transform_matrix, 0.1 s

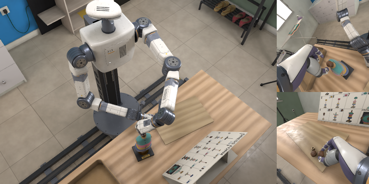R 428 107 32, -21 64 -74, 95 31 -1, 8, tips 15 31 124, 16 64 125, 6 44 71, -10 40 63, -21 40 56. L 578 -104 347, 0 0 -100, 53 85 0, 26, tips 15 -18 124, 15 -75 125, 7 -43 74, -10 -40 66, -21 -40 59. Base. Camera 1061 -454 1673, -45 29 -84, 55 84 0
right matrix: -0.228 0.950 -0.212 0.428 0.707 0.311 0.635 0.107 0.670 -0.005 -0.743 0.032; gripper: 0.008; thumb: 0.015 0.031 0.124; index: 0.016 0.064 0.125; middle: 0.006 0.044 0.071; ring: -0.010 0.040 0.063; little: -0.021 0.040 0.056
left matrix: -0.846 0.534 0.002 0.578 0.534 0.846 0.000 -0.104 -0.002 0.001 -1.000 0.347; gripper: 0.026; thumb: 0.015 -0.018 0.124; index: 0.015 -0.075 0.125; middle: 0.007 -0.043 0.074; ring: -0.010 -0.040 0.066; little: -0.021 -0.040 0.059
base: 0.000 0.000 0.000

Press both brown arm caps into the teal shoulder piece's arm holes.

right gripper: 0.000; thumb: 0.017 0.050 0.118; index: 0.019 0.046 0.119; middle: 0.006 0.044 0.069; ring: -0.010 0.040 0.060; little: -0.020 0.040 0.055
left little: -0.022 -0.040 0.058
